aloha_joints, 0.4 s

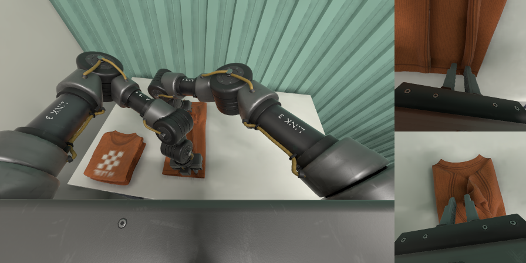R joints 82 -23 -110 49 -77 -27 -13, 605 64 45, 48 -21 -85, -8 -98 19, 20. L joints 84 4 -113 127 -63 -24 23, 301 20 26, -2 -20 -98, -8 -98 20, 18. Torso joints 740. Base. Head 0 58. Camera 119 0 621, 53 0 -85, 0 -100 0
[1.461, 0.064, -1.977, 2.217, -1.099, -0.415, 0.404, 0.16, 1.429, -0.393, -1.914, 0.863, -1.339, -0.467, -0.233, 0.18, 0.740, 0.000, 0.000, 0.000, 0.003, 1.011]

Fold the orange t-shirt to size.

[1.508, -0.001, -2.004, 2.218, -1.185, -0.344, 0.510, 0.16, 1.464, -0.348, -1.850, 0.935, -1.357, -0.438, -0.206, 0.18, 0.740, 0.000, 0.000, 0.000, 0.003, 1.011]
